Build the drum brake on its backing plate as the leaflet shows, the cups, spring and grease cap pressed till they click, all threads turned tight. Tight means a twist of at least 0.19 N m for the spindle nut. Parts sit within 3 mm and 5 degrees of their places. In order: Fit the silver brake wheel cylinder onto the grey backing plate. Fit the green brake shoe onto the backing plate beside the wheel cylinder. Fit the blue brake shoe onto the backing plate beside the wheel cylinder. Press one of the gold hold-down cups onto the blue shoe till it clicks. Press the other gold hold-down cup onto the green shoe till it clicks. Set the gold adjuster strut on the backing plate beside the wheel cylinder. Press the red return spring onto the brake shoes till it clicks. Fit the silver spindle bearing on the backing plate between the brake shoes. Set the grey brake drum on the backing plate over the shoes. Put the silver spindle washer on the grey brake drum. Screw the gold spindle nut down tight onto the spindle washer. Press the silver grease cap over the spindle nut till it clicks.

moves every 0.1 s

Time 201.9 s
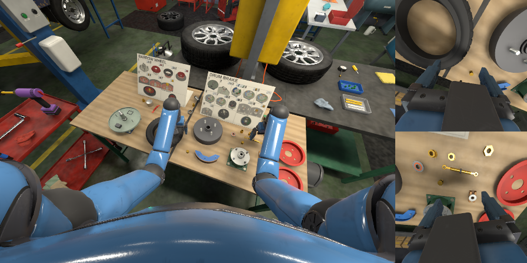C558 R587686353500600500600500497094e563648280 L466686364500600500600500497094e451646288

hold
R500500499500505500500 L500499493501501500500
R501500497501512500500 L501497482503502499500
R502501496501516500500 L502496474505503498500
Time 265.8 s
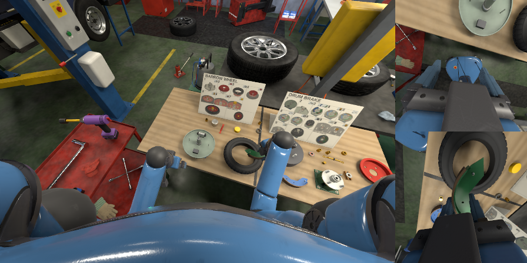C558 R583685327506599515472487595038e552656249 L468674311510596524597496478094e436654231

hold
hold
R488502504499495499500
R478505509498491499500
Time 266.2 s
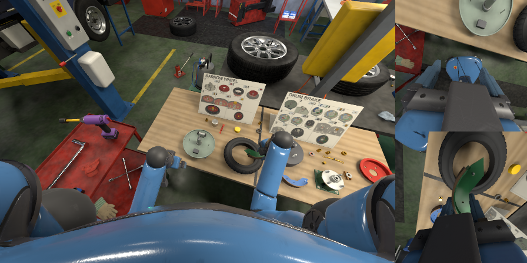C558 R582685328506599515469488594038e553656249 L468674311510596524597495478094e437654231

R473505511498489499500
R471505511498488500500
R466506513497487500500
R461507515497485500500
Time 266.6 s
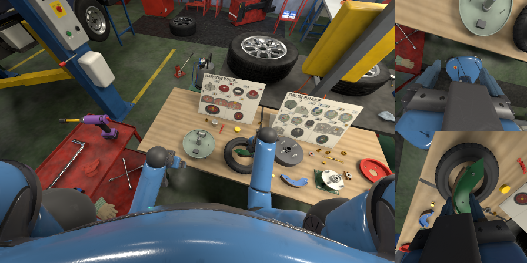C558 R568688333505599511452493588038e552656252 L468674311510596524597496478094e436654231

R461507516497484500500
R464507515498485500500
R466506514498486500500
R467505513498487500500
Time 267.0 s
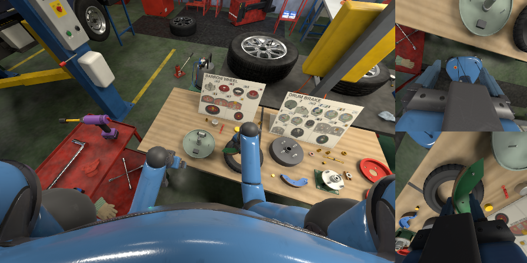C558 R552691340504600508433497575038e551655258 L468674311510596524597496478094e436654231

R469505512498488500500
R469506512498488500500
R466506514498486501500
R463507514497485501500
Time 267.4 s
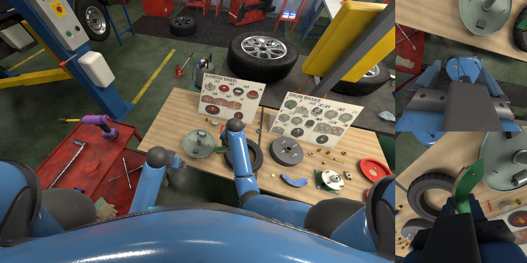C558 R537694345503600505420499560038e547654265 L468674311510596524597496478094e436654231

R463507515497485500500
R463507515498485501500
R466506513498486501500
R471505511499488501500
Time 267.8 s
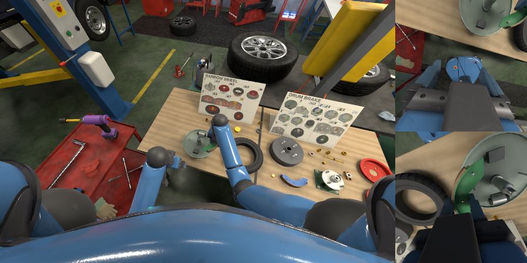C558 R521698351502600501408501540038e542651275 L468674311510596524597496478094e436654230

R478504509499491501500
R484503506499493501500
R491501503
R497499501
